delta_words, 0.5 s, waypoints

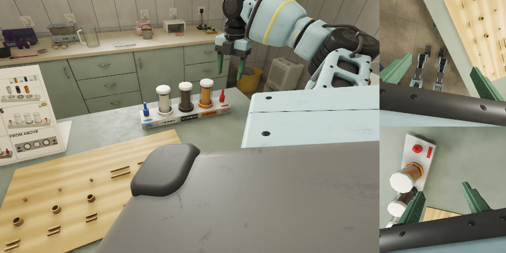R 142 284 639, 1 100 0, 78 -1 -62, 70. L -299 184 60, 0 100 0, 34 0 94, 110. Base. Head -70 40. Camera 501, 0 64 77, 100 0 0

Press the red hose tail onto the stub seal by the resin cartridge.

done
